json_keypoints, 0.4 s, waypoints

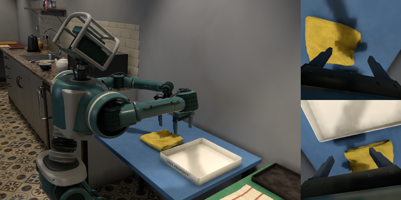R 564 -103 913, 12 3 -99, -99 0 -12, 100. L 567 26 911, 11 -1 -99, 99 -1 11, 102. Base. Camera -412 -1050 1507, 58 75 -31, 80 -60 5
{"right": {"points": [549.8, -106.6, 1031.7, 623.8, -103.3, 919.8, 504.6, -103.5, 905.4]}, "left": {"points": [553.9, 26.9, 1030.6, 627.4, 25.6, 917.9, 506.4, 26.9, 904.7]}, "base": [0.0, 0.0, 0.000]}

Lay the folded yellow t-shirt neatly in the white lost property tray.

{"right": {"points": [562.8, -97.6, 1028.2, 627.8, -94.9, 913.3, 518.2, -95.2, 903.9]}, "left": {"points": [564.9, 35.9, 1026.9, 629.4, 35.8, 911.6, 518.9, 35.9, 903.0]}, "base": [0.4, -0.6, 0.000]}
